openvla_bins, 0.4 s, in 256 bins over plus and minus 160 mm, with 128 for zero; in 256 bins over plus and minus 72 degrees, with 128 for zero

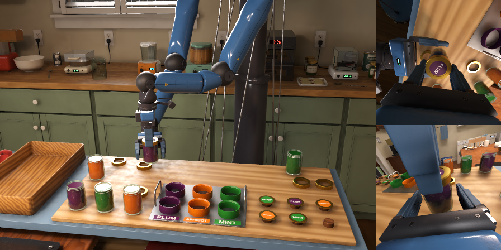R -141 111 1512, 10 51 -85, -99 6 -9, 86. L -143 56 1498, 2 93 36, 5 35 -93, 59. Base. Camera 731, -2 -93 -36

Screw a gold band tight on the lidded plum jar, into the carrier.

128 128 128 128 128 128 102 128 129 128 129 170 144 133 128 128 128
